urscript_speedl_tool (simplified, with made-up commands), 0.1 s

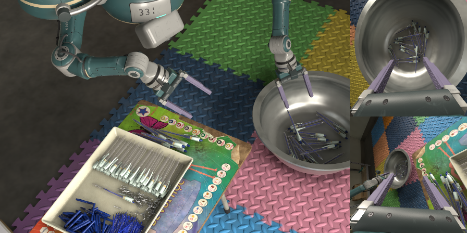R 7 1263 1144, 72 70 -1, -63 64 -43, 80. L 360 1510 1371, 33 91 -24, -91 25 -32, 80. Camera 1709, -3 76 65, 100 5 0

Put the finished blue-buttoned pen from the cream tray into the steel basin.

halt
